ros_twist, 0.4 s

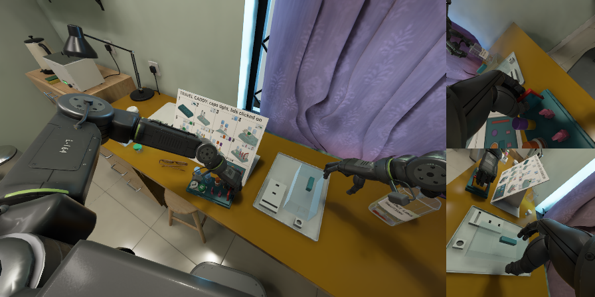R 452 -263 933, -1 -1 -100, 64 77 -1, 58, tips 12 3 105, 20 72 105, 5 76 105, -8 33 55, -18 33 50. L 404 59 819, 2 -2 -100, 16 99 -1, 6, tips 13 -28 104, 20 -47 105, 5 -46 105, -9 -36 47, -18 -34 44. Base. Head 14 49. Camera 129 18 1371, 64 16 -75, 25 -97 0

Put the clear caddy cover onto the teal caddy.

right_twist: {linear: {x: 0.063, y: 0.078, z: -0.084}, angular: {x: 0.01, y: 0.00, z: 0.71}}
right_gripper: {position: 0.033}
right_thumb: {thumb_x: 0.000, thumb_y: 0.022, thumb_z: 0.000}
right_index: {index_x: 0.000, index_y: -0.018, index_z: 0.000}
right_middle: {middle_x: 0.000, middle_y: -0.020, middle_z: 0.000}
right_ring: {ring_x: 0.000, ring_y: 0.000, ring_z: 0.000}
right_little: {little_x: 0.000, little_y: 0.000, little_z: 0.000}
left_twist: {linear: {x: 0.000, y: 0.001, z: 0.020}, angular: {x: 0.00, y: 0.00, z: 0.00}}
left_gripper: {position: 0.011}
left_thumb: {thumb_x: 0.000, thumb_y: 0.000, thumb_z: 0.000}
left_index: {index_x: 0.000, index_y: -0.008, index_z: 0.000}
left_middle: {middle_x: 0.000, middle_y: -0.009, middle_z: 0.000}
left_ring: {ring_x: 0.000, ring_y: 0.003, ring_z: 0.007}
left_little: {little_x: 0.000, little_y: 0.000, little_z: 0.000}
cmd_vel: {linear: {x: 0.000, y: 0.000}, angular: {z: 0.000}}
head: {pan: 0.00, tilt: 0.00}
